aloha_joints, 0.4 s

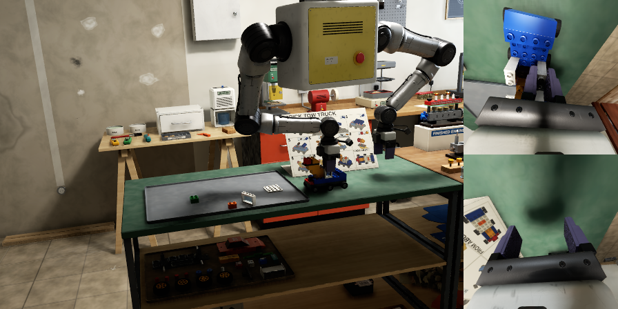R joints 18 82 -91 125 24 -46 -6, 140 -400 923, 0 0 -100, -98 18 0, 76. L joints 40 -3 -115 103 37 -86 19, 129 -106 912, 0 0 -100, -98 18 0, 16. Torso joints 564. Camera -1247 892 1436, 89 -37 -26, -40 -92 -6
[0.704, -0.055, -2.007, 1.792, 0.653, -1.508, 0.326, 0.17, 0.317, 1.430, -1.593, 2.187, 0.416, -0.802, -0.112, 0.81, 0.564]

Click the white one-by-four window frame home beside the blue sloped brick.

[0.711, -0.055, -1.999, 1.812, 0.660, -1.525, 0.332, 0.32, 0.317, 1.430, -1.593, 2.186, 0.416, -0.801, -0.112, 0.81, 0.565]
